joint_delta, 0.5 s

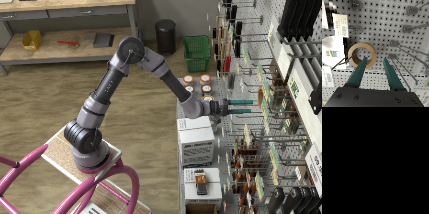R joints 8 44 -45 114 29 -62 -50, 739 -643 1063, 57 -82 -1, 0 1 -100, 48. Camera -145 -878 2035, 51 44 -74, 58 -81 -7

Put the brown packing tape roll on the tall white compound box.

R518528501435490540491500
